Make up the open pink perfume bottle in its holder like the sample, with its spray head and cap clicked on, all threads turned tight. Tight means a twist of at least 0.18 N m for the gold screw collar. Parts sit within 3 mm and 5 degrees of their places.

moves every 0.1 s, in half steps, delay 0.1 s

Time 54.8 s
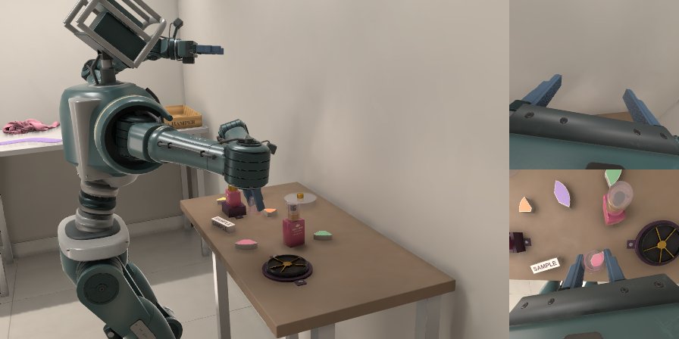C516 R493621579522596518558502419034e491568492 L471523672600507499500489401110e357542713

R466476609508456498500
R466476609507456495500
R465478611507456495500
R465478611510456494500
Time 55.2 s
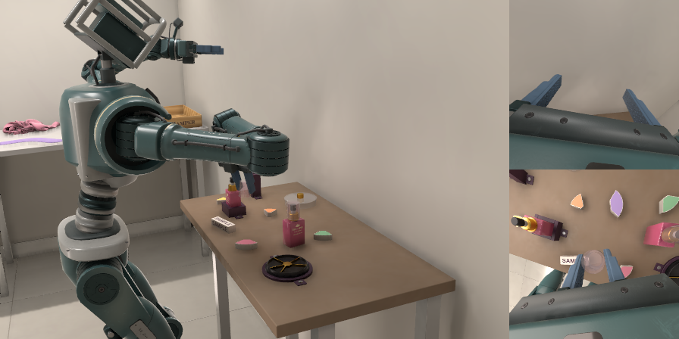C516 R486617601517594528580503441034e502568513 L471523672600507499500489401110e356542713

R466480609511456492500e517494591
R466484605509458491500e511494590
R470490593509464491500e506496578
R477496572508474493500
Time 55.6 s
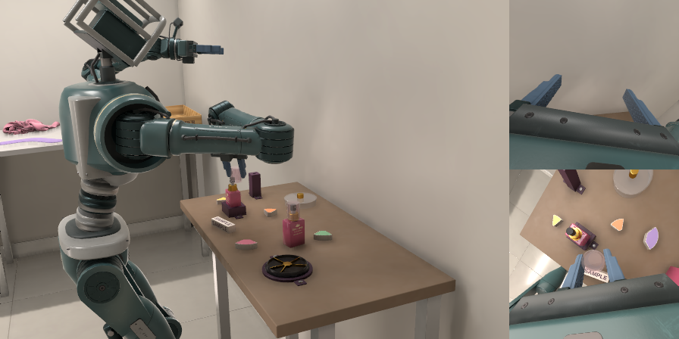C516 R478613624511592539595502468034e505567533 L471523672600507499500489401110e357542713

R488498543506484497500
R494498520
R498500504500498500500
hold
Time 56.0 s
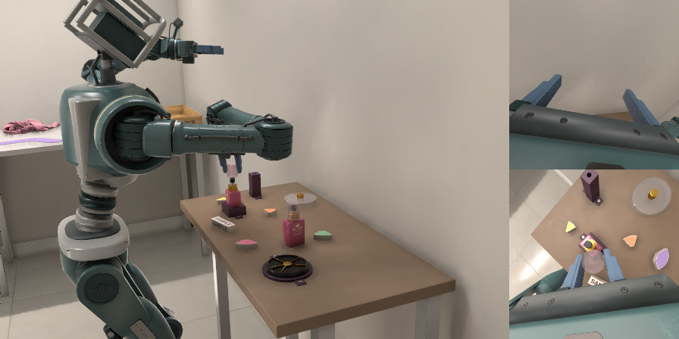C516 R476613632509590543598500478034e506568542 L471523672600507499500489401110e357542713

hold
R499500518
R496500537
R495500543
R495502534
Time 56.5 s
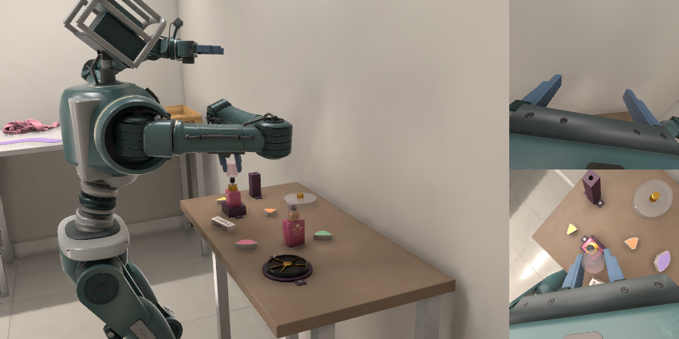C516 R476613635509590542598500478034e505568546 L471523672600507499500489401110e356542713

R498512520
R499524506
R500536500
R500540500
